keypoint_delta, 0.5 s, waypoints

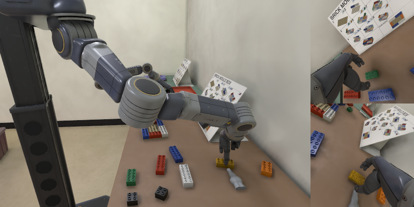R 252 419 590, 1 100 -1, 24 0 97, 57, tips 15 11 125, 24 83 126, 7 83 126, -10 41 66, -22 39 60. L 58 358 1138, 0 100 0, -100 0 -4, 58, tips 15 -10 124, 23 -83 125, 6 -83 125, -10 -40 66, -21 -39 59. Base. Camera 465, -1 32 95, 100 3 0

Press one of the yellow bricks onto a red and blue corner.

R501527500504499517495499483t500509500i500491500m500489500r500500500l500500500 L500500500505500500496500500t500500500i500500500m500500500r500500500l500500499 B500500500
